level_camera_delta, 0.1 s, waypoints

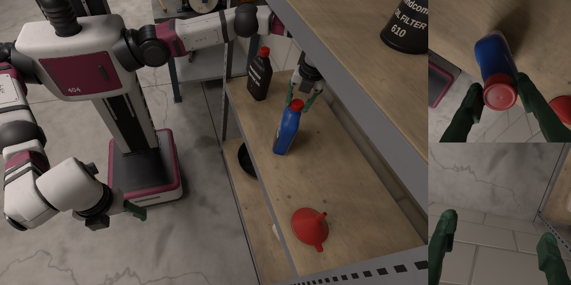R -226 551 157, 2 100 1, 98 -3 19, 100. L 266 520 507, 0 100 0, 91 0 -42, 38. Camera 1373, 0 82 57, 100 -1 0

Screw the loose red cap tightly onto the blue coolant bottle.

R503540491509524481500 L500494499500499500490
